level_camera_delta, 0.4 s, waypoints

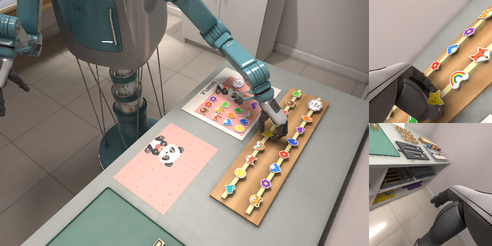R -541 610 666, 0 100 0, -32 0 -95, 96, tips 15 -12 123, 21 106 124, 4 106 125. L 293 747 642, -1 100 0, -77 0 64, 27, tips 15 -22 125, 21 -63 125, 4 -65 125. Base. Camera 781, 0 73 68, 100 0 0

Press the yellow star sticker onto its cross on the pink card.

R500500500 L479472496500500500485t500496500i500502499m500502499 B500500500
